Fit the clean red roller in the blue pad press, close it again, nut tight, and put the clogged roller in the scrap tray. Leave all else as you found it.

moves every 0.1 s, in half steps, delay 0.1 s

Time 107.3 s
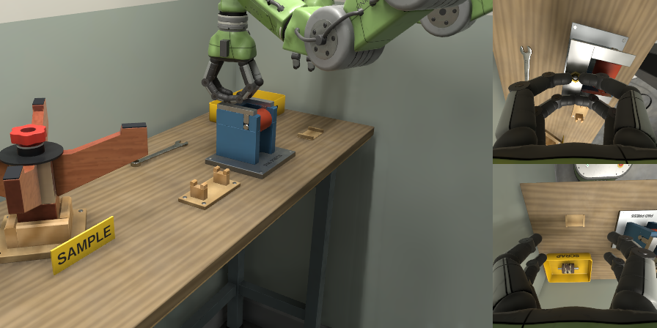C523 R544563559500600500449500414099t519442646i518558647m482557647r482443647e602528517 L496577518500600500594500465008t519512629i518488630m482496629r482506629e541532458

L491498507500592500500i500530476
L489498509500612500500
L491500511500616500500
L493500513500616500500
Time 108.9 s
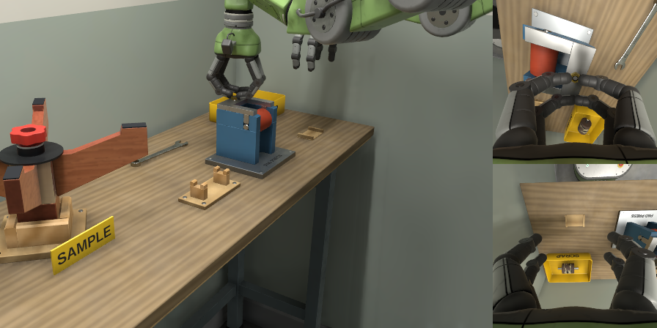C523 R544563559500600500449500414099t519442646i518558647m482557647r482443647e602528517 L500577526500600500413500548007t517512630i518488630m482496629r482506629e542523461

L513500485502616500500i499530474
L510500481500616500500i499530474
L506500479500616500500t499480486i499531475
L500500480500616500500i499530474
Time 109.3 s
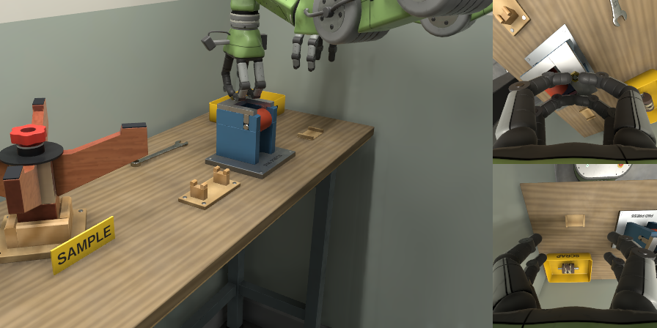C523 R544563559500600500449500414099t519442646i518558647m482557647r482443647e602528518 L503577523500600500481500598007t520512630i518488631m482496629r482506629e545522458

L498500480500616500500i499530474
L494502480498616500500i499531474
L492502483498608500500i499531473
L495502488500568498500i499531473
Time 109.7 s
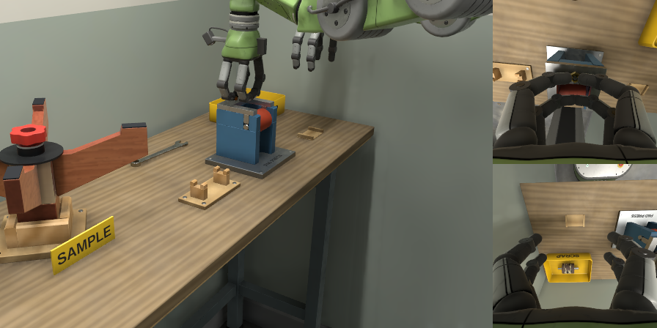C523 R544563559500600500449500414099t519442646i518558647m482557647r482443647e602528518 L501577520499600500562500578007t518511631i518488631m482496629r482506629e545519455

L499502494500524498500t501481485i499531473
Li499531473
Li499531474
Lt499484489i499525481m500522483r500478483
